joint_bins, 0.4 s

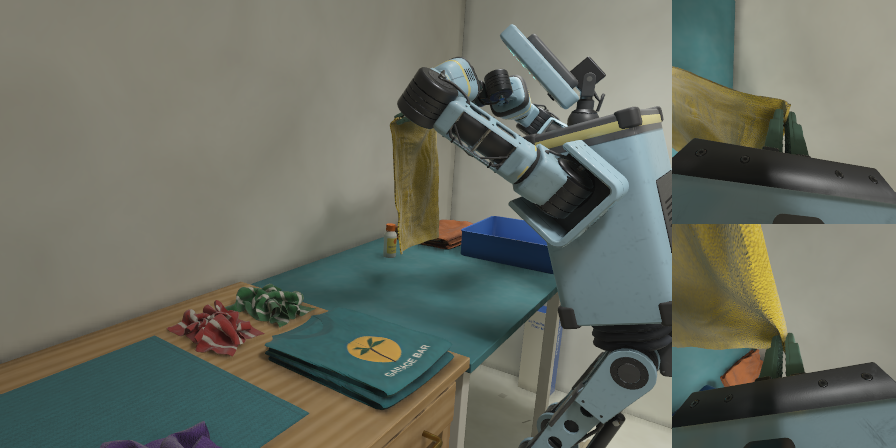R joints 127 32 -70 115 -126 99 -17, 530 -123 1328, 89 -1 -45, 45 0 89, 6. L joints 146 33 -91 115 63 -86 -6, 526 108 1326, 89 0 -45, 45 1 89, 5. Torso joints 466. Base. Camera -260 1378 1381, 60 -76 -24, -78 -63 2

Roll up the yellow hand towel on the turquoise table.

117 120 118 96 108 101 114 16 111 124 121 99 108 149 112 10 128 128 128 128
